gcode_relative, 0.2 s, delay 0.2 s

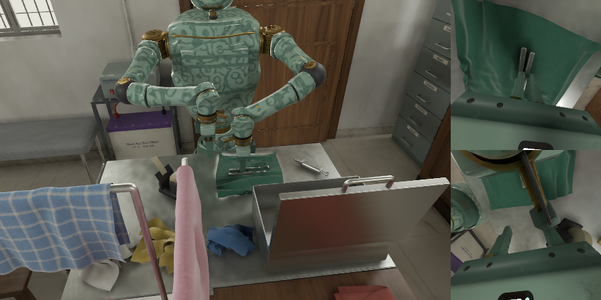R 470 -29 111, 1 0 -100, 100 0 1, 60. L 481 90 23, 1 0 -100, -100 0 -1, 8. Base. Camera 1381 25 769, -81 0 -59, 3 100 -3

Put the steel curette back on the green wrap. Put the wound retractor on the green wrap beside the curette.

T2 G91 G1 X0.2 Y-1.6 Z-1.2 A0.0 B0.0 C0.0 S0.0
